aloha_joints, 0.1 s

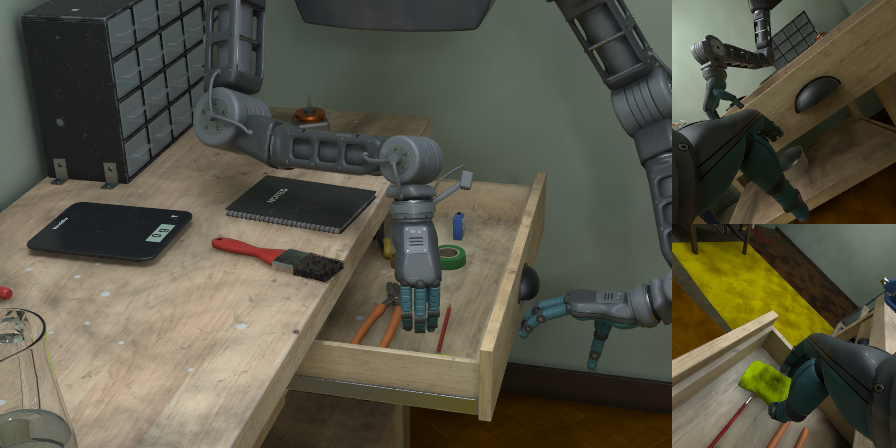R joints 30 1 -71 87 8 -81 55, 395 138 823, -19 -6 -98, 94 28 -20, 48, tips 15 15 124, 21 78 125, 4 78 125, -12 78 121. L joints -14 32 3 71 99 -89 -121, 279 325 720, 1 -48 -88, -1 88 -48, 96, tips 15 12 123, 21 -106 124, 4 -106 125, -13 -107 122. Torso joints 506. Camera 1731 454 1637, -85 -29 -44, -30 95 -4
[-0.240, 0.556, 0.053, 1.244, 1.731, -1.562, -2.105, 1.00, 0.015, 0.012, 0.123, 0.021, -0.106, 0.124, 0.004, -0.106, 0.125, -0.013, -0.107, 0.122, 0.527, 0.014, -1.237, 1.518, 0.138, -1.418, 0.963, 0.50, 0.015, 0.015, 0.124, 0.021, 0.078, 0.125, 0.004, 0.078, 0.125, -0.012, 0.078, 0.121, 0.506]

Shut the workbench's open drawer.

[-0.237, 0.557, 0.052, 1.240, 1.730, -1.562, -2.106, 1.00, 0.015, 0.012, 0.123, 0.021, -0.106, 0.124, 0.004, -0.106, 0.125, -0.013, -0.107, 0.122, 0.570, 0.026, -1.201, 1.616, 0.186, -1.527, 0.940, 0.49, 0.015, 0.016, 0.124, 0.021, 0.077, 0.125, 0.003, 0.079, 0.125, -0.012, 0.077, 0.122, 0.507]
